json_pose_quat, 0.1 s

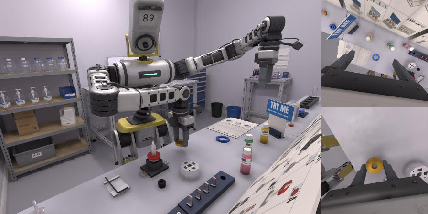R 324 26 49, 1 1 -100, 100 6 1, 47. L 460 341 281, 0 0 -100, 34 -94 0, 110. Base. Camera 860 -354 394, -84 45 -28, 48 87 -4
{"right": {"position": [0.324, 0.026, 0.049], "rotation": [0.000, 0.685, 0.728, 0.005], "gripper": 0.047}, "left": {"position": [0.460, 0.341, 0.281], "rotation": [0.001, -0.985, -0.172, 0.001], "gripper": 0.110}, "base": [0.000, 0.000, 0.000]}

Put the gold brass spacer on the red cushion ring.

{"right": {"position": [0.333, -0.008, 0.086], "rotation": [0.001, 0.685, 0.728, 0.004], "gripper": 0.037}}
